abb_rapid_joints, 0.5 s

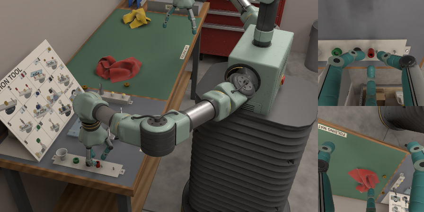R joints 112 41 -77 109 -118 141 110, 410 -191 1059, 0 0 -100, 0 100 0, 142, tips 0 -82 147, 71 41 147, -71 41 147. L joints 120 74 -126 96 -113 99 -151, 430 504 850, 0 0 -100, -76 -65 0, 28, tips 0 22 147, 19 -11 146, -19 -11 147. Torso joints 248. Base. Camera -159 1190 1784, 35 -70 -63, -90 -45 0
T_ROB_R: MoveAbsJ [112.4,40.8,-77.2,108.8,-118.3,140.7,110.0], vmax, fine, tool0;
T_ROB_R: g_MoveTo 142.1;
T_ROB_R: Set_thumb [0.0,-81.8,146.7];
T_ROB_R: Set_index [70.7,40.8,146.7];
T_ROB_R: Set_middle [-70.7,40.8,146.7];
T_ROB_L: MoveAbsJ [120.5,74.2,-126.1,95.7,-113.3,99.4,-151.5], vmax, fine, tool0;
T_ROB_L: g_MoveTo 27.9;
T_ROB_L: Set_thumb [0.0,21.6,146.5];
T_ROB_L: Set_index [19.0,-11.1,146.5];
T_ROB_L: Set_middle [-19.4,-11.0,146.5];
Set_torso [247.9];
Set_base [0.0,0.0,0.0];

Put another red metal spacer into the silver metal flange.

T_ROB_L: MoveAbsJ [116.3,74.0,-125.6,96.1,-112.6,94.7,-148.5], vmax, fine, tool0;
T_ROB_L: Set_thumb [0.0,21.5,146.2];
T_ROB_L: Set_index [19.4,-11.5,146.4];
T_ROB_L: Set_middle [-19.5,-11.1,146.5];
Set_base [0.1,0.0,0.0];
